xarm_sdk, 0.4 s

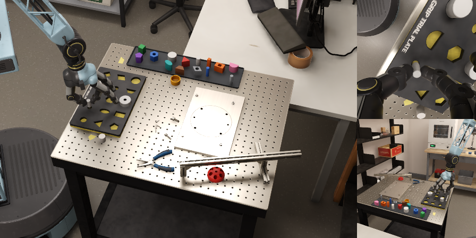R 383 -254 938, 9 -1 -100, 99 -6 9, 9, tips 0 -17 176, 30 95 176, 0 15 178, -30 95 176. Base. Camera 283 -1594 2383, 20 61 -76, 95 -30 1
arm.set_servo_cartesian([382.8, -254.3, 937.5, 175.0, 0.2, 86.7])
arm.set_gripper_position(49)
arm.move_thumb(0.0, -16.8, 176.0)
arm.move_index(30.3, 94.7, 176.3)
arm.move_middle(0.0, 15.2, 178.0)
arm.move_ring(-30.3, 94.5, 176.3)
base.move(0.0, 0.0, 0.0)

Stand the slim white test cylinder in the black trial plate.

arm.set_servo_cartesian([383.3, -255.2, 924.8, 175.7, 0.4, 86.7])
arm.set_gripper_position(0)
arm.move_thumb(0.0, -9.3, 173.4)
arm.move_index(30.3, 94.4, 176.4)
arm.move_middle(0.0, 2.7, 173.2)
arm.move_ring(-30.3, 94.3, 176.4)
